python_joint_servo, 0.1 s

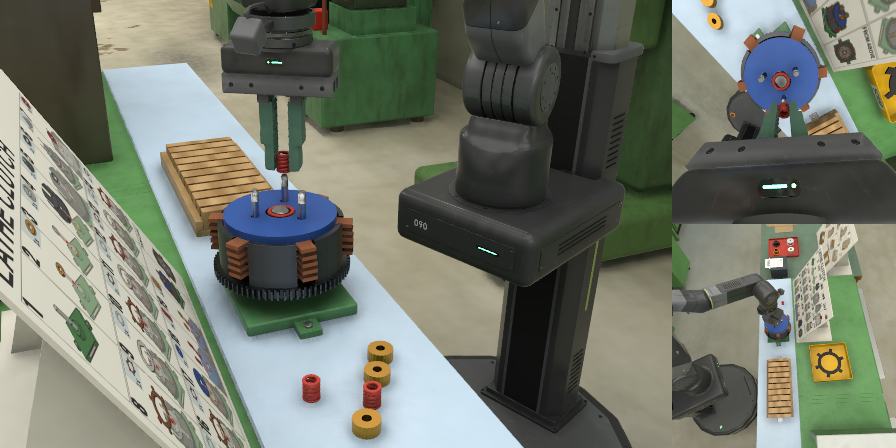R joints -12 28 81 0 71 -24, 545 33 155, 0 0 -100, 58 -81 0, 15. Torso joints 390. Base. Camera 1024 594 429, -64 -64 -43, -71 70 0
arm.servo_j([-0.203, 0.487, 1.418, -0.002, 1.236, -0.419])
arm.gripper.move(0.015)
torso.move(0.390)
base.move(0.000, 0.000, 0.000)

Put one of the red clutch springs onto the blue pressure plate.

arm.servo_j([-0.204, 0.492, 1.428, -0.002, 1.220, -0.418])
arm.gripper.move(0.011)
